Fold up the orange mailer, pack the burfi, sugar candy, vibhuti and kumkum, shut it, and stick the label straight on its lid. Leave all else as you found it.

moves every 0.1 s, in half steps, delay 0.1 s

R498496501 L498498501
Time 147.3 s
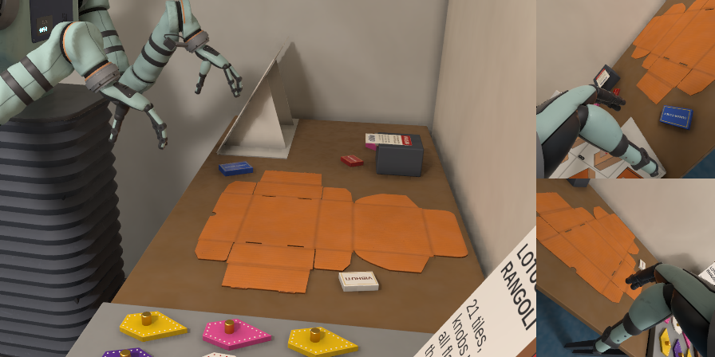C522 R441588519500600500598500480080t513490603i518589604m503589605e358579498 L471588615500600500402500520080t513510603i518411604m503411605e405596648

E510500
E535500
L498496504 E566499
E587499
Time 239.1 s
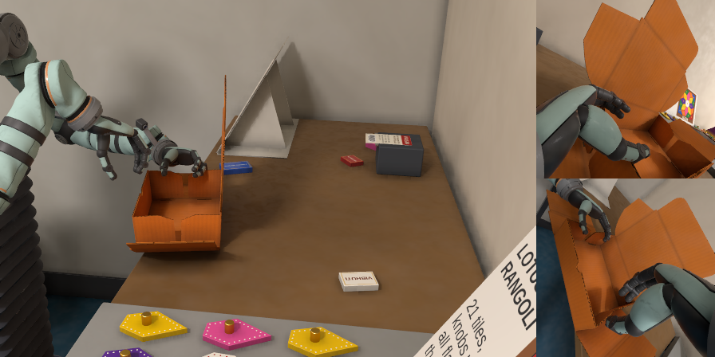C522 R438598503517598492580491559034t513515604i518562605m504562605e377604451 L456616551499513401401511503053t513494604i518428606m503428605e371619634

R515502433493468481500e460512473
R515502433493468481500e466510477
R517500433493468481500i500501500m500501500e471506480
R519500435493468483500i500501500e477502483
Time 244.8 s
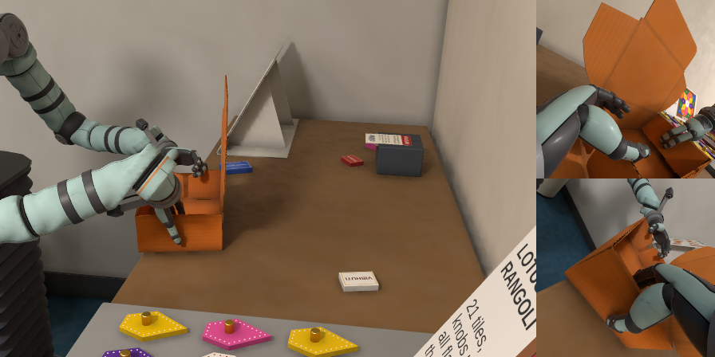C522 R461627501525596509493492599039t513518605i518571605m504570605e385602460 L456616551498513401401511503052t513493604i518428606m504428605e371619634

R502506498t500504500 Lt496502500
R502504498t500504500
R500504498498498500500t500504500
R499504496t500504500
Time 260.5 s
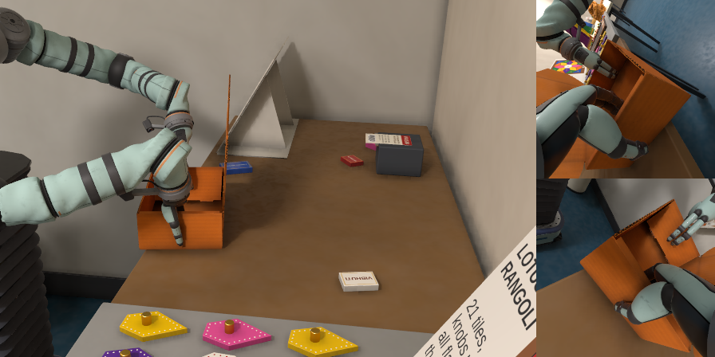C522 R462630500516597482493520598003t513538602i516553603m504554603e392596464 L458624557527596494495507600047t513489605i518429605m503430605e406582642

L500506500t500496500
L500506500t500496500i500501500
L500506500t500496500
L500506498t500496500
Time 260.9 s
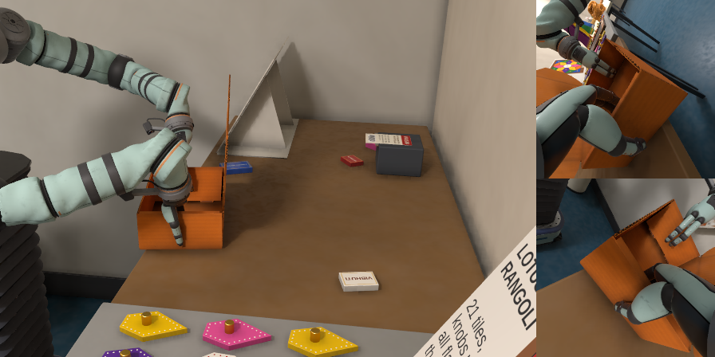C522 R462630500516597482493520598003t513538602i516553603m504554603e392596464 L458626558527596494495507600043t513484605i518428605m503429605e406583642

L500506498t500496500
L502506500
L502506500t500496500
L500506500
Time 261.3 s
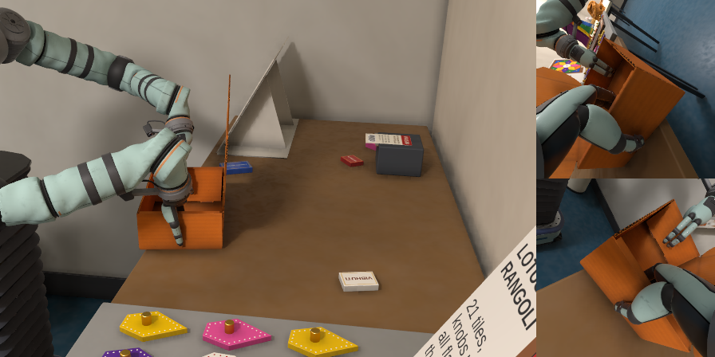C522 R462630500516597482493520598003t513538602i516553603m504554603e392596464 L459627558527596494495507600039t513480605i518428605m503429605e405583642

L500506500t500496499
L500504500500502502500t500496500
L500500502
L500500502498500502500
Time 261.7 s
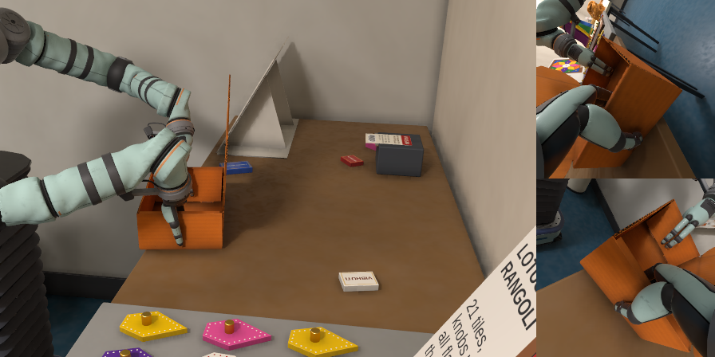C522 R462630500516597482493520598003t513537602i516553603m504554603e392596464 L459629558526596494495508600035t513476604i518428605m503429605e405584642

L500500502499500504500t499498500
L500500502499500504500t499497500
L500498500498500502500t500497500
L500498500498500502500t500496500
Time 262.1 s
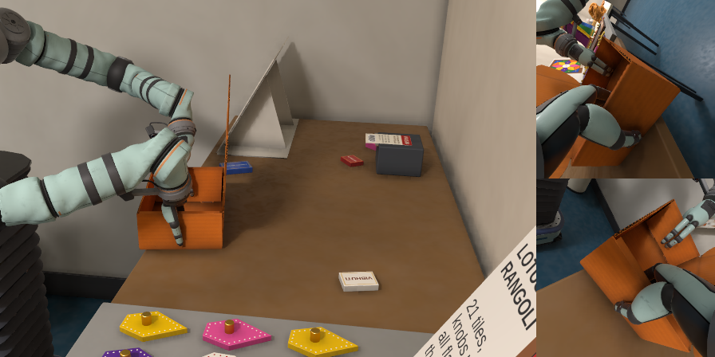C522 R462630500516597482493520598003t513538602i516553603m504554603e392596464 L459629558524597493495509599032t513473605i518428605m503429605e405584642

L500500500498500502500t500500499
L500500502498500502500t501486495i499512500m500506500
L500498502498500502500t504473486i499522497m500511498
Lt505466479i499528494m500515497
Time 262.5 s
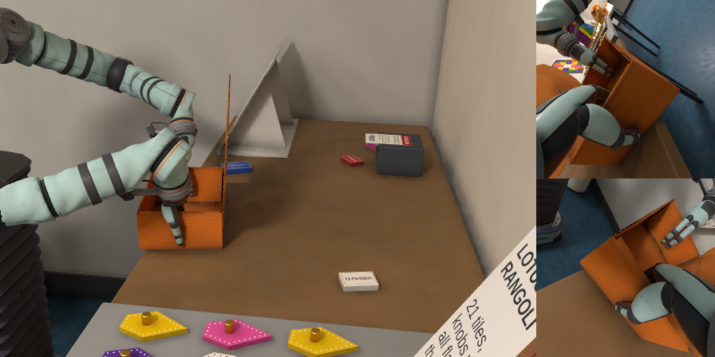C522 R462630500516597482493520598003t513537602i516553603m504554603e392596464 L459629559522597491495510599028t513470604i518429605m503429605e405584642

Lt505469481m500511497
Lt505468481i500524494m500511498
hold
hold
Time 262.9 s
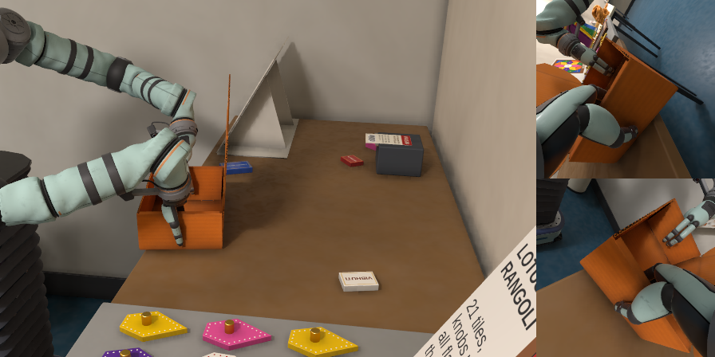C522 R462630500516597481493520598003t513537602i516553603m504554603e392596463 L459629560522597491495511599016t513466602i517437605m503437604e404584643

Lt505469480i499518494m501505498
Li499515495
Lt505469481i500515495m500506499
Lm500506499
